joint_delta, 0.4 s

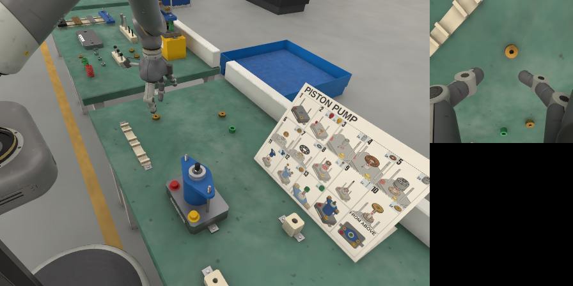R joints 14 46 46 107 -59 55 1, 550 192 100, -1 -1 -100, 77 64 -1, 54, tips 0 -40 176, 30 122 160, 0 38 178, -30 125 157. Torso joints 842. Base. Camera 150 -566 665, 51 54 -67, 77 -64 6

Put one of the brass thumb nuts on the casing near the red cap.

R444552463469476466550500t500501500i500504496m500500500r500500500 B500500500
